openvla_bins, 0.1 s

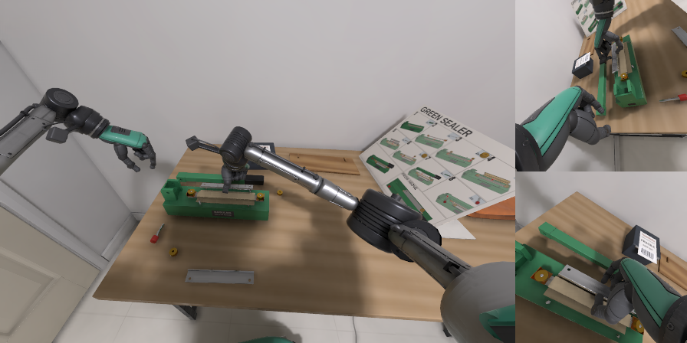R -99 52 564, -21 85 49, 4 -49 87, 13, tips 17 27 107, 17 65 108, 7 45 62, -10 43 56, -22 42 51. L -353 -15 535, -3 76 65, -93 22 -29, 14, tips 15 -26 124, 15 -67 126, 6 -44 75, -10 -40 66, -21 -39 60. Base. Head -10 33. Camera 491, 2 -75 -66

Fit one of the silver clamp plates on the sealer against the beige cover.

128 129 129 128 127 132 0 128 128 128 128 128 128 128 128 128 128 128 128 128 128 128 128 128 128 128 128 128 39 128 128 128 128 128 128 128 128 128 128 128 128 128 128 128 128 128 128 128 128
